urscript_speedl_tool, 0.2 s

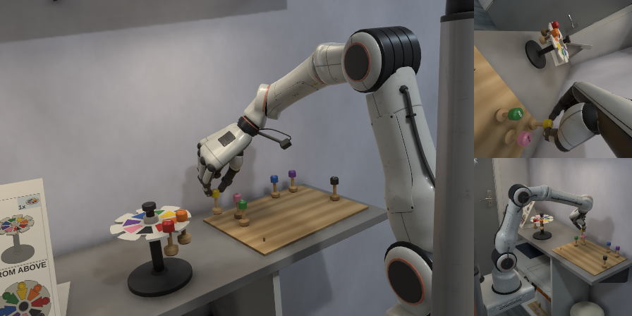R -96 364 1053, -28 87 41, -82 0 -57, 6, tips 22 47 176, 22 86 178, 10 62 96, -14 57 86, -30 57 78. Base. Camera 469, -2 26 97, 100 10 0

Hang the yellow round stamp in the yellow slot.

speedl(in_tool([0.074, 0.112, -0.127, -0.17, 0.04, -0.33]), a=5)
rq_move(255)
set_thumb([0.000, 0.000, 0.000])
set_index([0.000, 0.000, 0.000])
set_middle([0.000, 0.001, -0.013])
set_ring([0.001, 0.003, -0.013])
set_little([-0.003, 0.006, -0.014])
set_base([0.000, 0.000, 0.00])
